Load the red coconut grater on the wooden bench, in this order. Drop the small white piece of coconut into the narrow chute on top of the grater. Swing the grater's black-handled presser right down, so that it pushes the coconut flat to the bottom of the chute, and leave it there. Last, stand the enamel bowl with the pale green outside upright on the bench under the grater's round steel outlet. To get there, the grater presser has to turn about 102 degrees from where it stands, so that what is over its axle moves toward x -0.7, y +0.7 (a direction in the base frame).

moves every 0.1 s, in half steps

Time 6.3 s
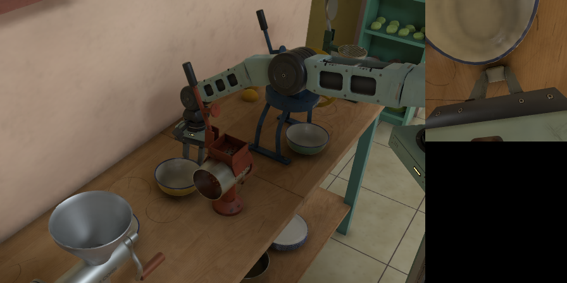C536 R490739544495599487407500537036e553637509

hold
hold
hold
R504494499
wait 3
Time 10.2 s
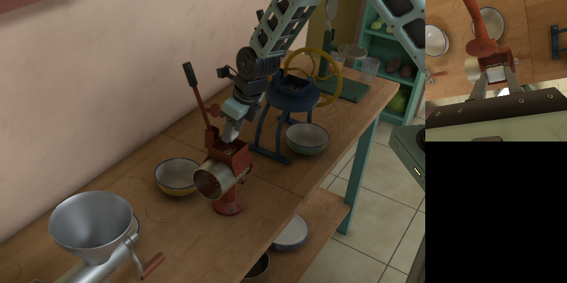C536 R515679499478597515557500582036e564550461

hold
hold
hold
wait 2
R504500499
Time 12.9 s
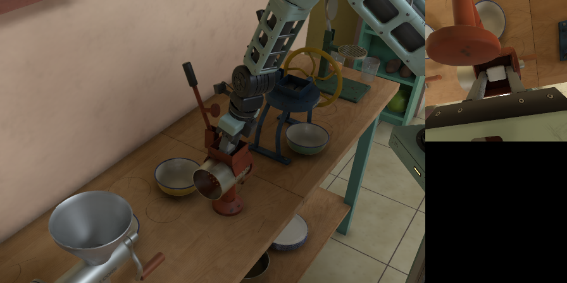C536 R514690499479597515558500582043e558557467

hold
hold
hold
hold
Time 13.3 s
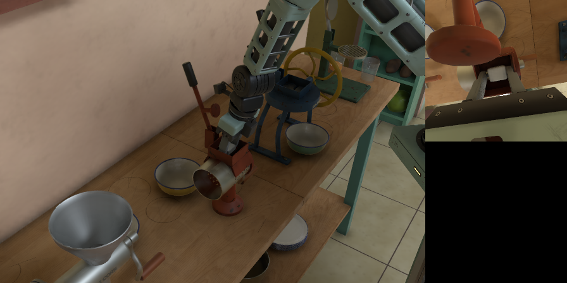C536 R514690499479597515558500582043e558557467

hold
hold
hold
hold
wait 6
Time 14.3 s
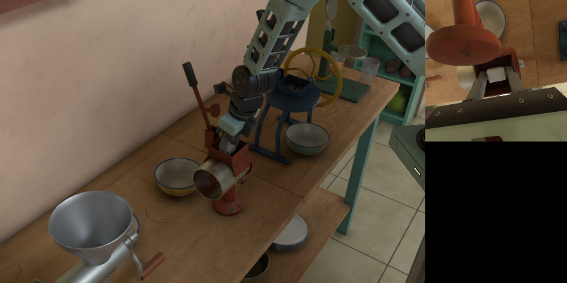C536 R514690499479597515558500582043e558557467

hold
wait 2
R503490497
R503482497
R503476497
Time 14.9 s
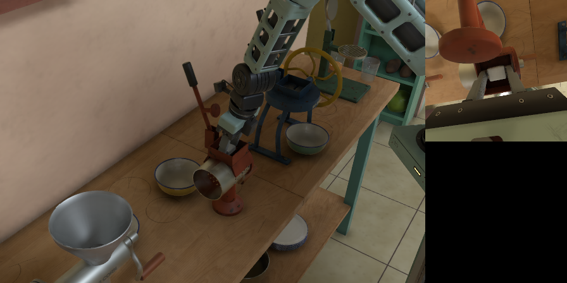C536 R514688499479597515558500582043e558556466

R504474499
R506474498
R505474496
R504466499
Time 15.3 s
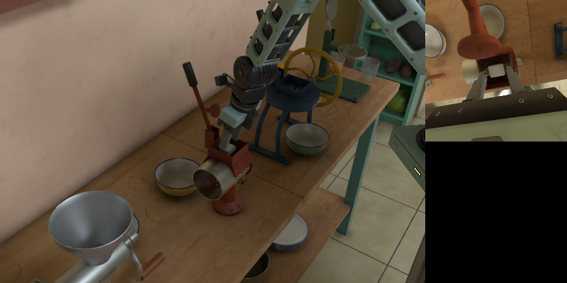C536 R514683499479597515558500582043e561553463

R502452499501500502503
R497434503503500503500
R490420508504500505506
R481416513504500505500
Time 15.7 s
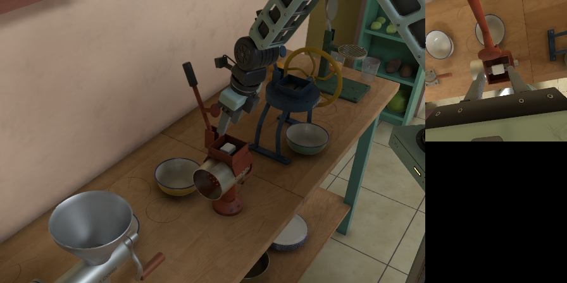C536 R513670500477596516558500582049e566547457

R477422519505500507503
R467424525505500507500
R458420530507500508500e513490478
R448426538507500508500e500500483
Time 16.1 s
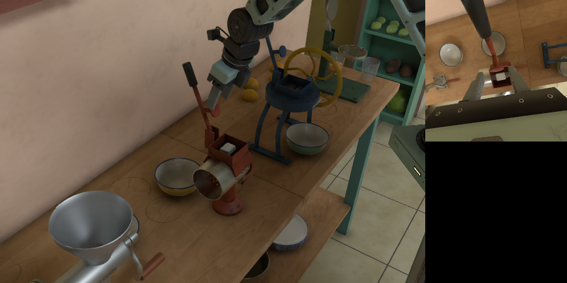C536 R505655505472594520558500582052e571544453

R439438543505500509500
R435460549
R439482548
R452496537
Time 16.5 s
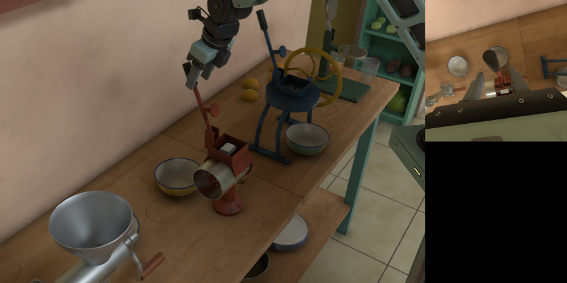C536 R493648514470593521558500582052e566547454

R467498525
R483496511
hold
hold
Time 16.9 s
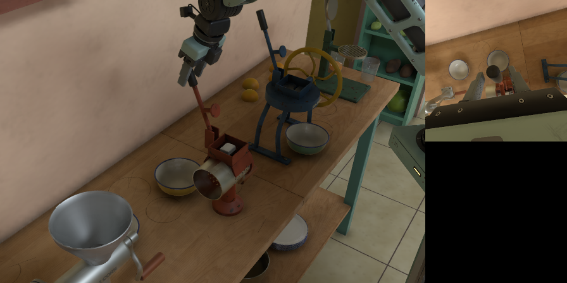C536 R489648517469593521558501582052e563550456

R503498497503500501467
hold
hold
hold
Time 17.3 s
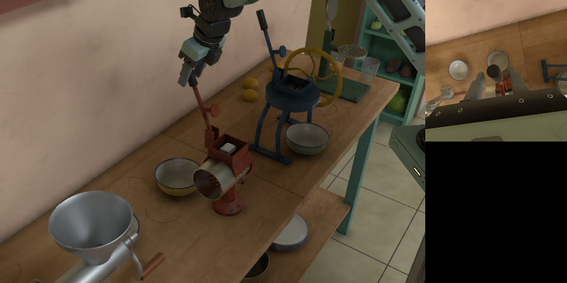C536 R489648517469593522558500582034e563550456

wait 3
R502498499500500500496
hold
hold
R512492491
R527488480497500499500
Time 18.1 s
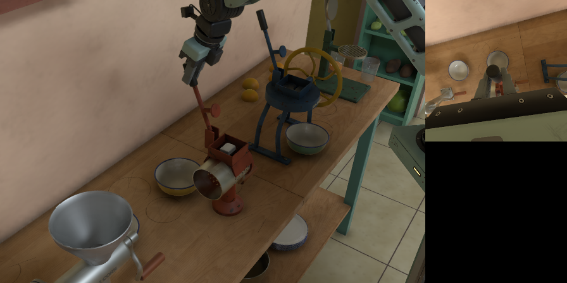C536 R490648516468592523558500581022e563550455

R550482463497500497500
R571480449495500493500
R584488438
R587498436493498494500
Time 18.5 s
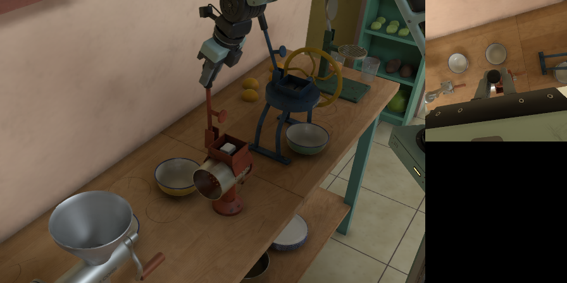C536 R502645507469592523559500581022e573542451

R589512434493498492506
R584524438
R582538438493502492500
R579548441492500490500
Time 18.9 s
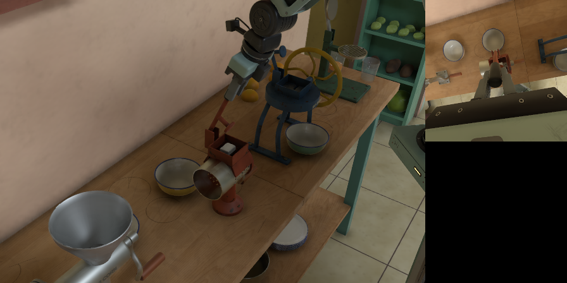C536 R518649497470593521558500581022e584536447

R574560445
R564566453495500491500
R552566462495500493500
R537558472
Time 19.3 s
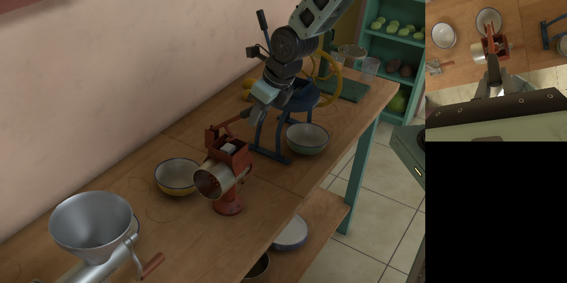C536 R530661488474595518558501581022e585535448

R524546483
R515534488499498496500
R509526495
R505522496
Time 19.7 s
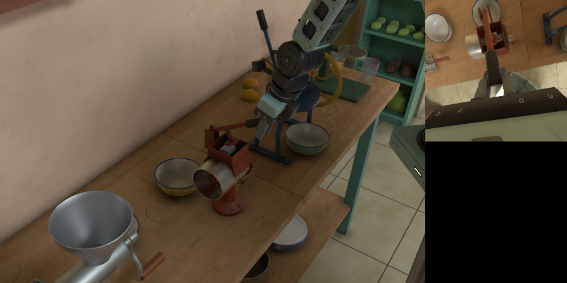C536 R533667486475595518558500582022e582537452

R501518497
R499516498
R498514501
R498514501
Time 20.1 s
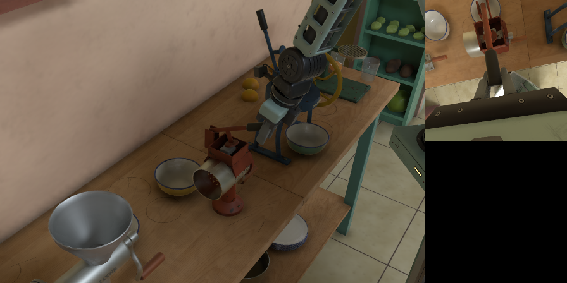C536 R534670485475595518558500582022e581538454

R496512501
R496512501497500499500
R494510502
R494512502
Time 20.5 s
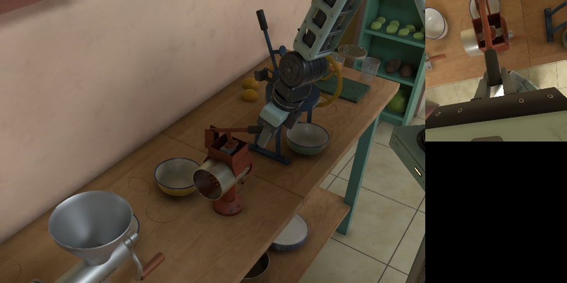C536 R535672484476595518558500582022e580538455

R494510502
R494512502
R492512503
R492512503
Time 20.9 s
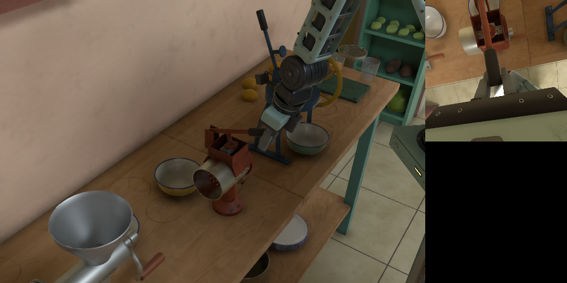C536 R536674484476595517558500582022e578539457

R493510505
R491510505
R491510505
R491512505
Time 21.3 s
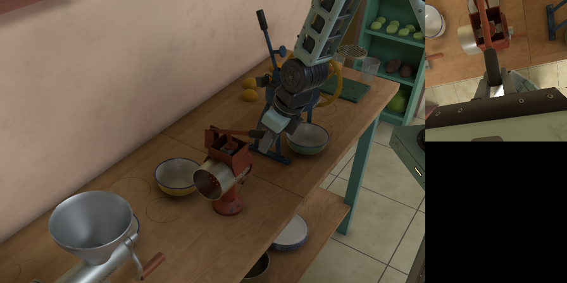C536 R536675483476595518558500582022e578540459

R491512505
R491512505
R491512505
R491514505
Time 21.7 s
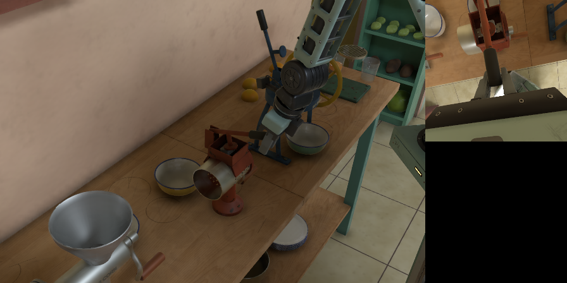C536 R536676483475595518558500582022e577540460

hold
hold
R491512505497500499530
R491510505
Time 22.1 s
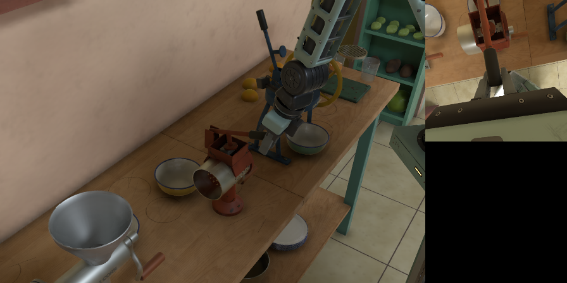C536 R536676483475595518558500582022e577540460

hold
R491508505
R498502501
R503490497
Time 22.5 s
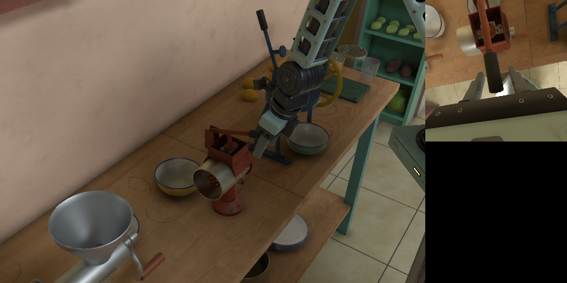C536 R535677484476596517558500582052e576541461

R505484496
R505480496
R505476496
R505476496
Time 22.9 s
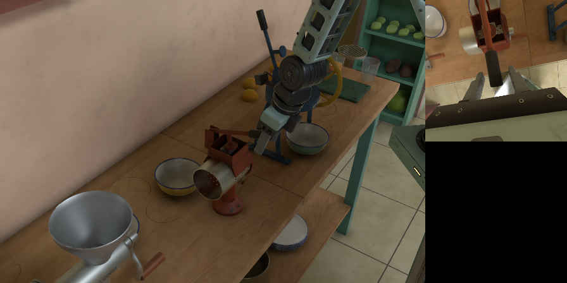C536 R536674484476596517558500582052e579539458

R503478497
R505480496
R504480499
R506478498
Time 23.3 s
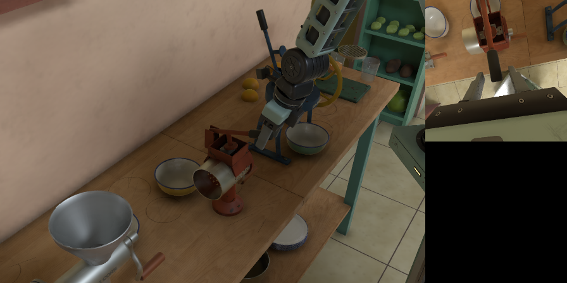C536 R536670483476596516558500582052e582537454

R504480499
R505480496
R503480497
R505480496
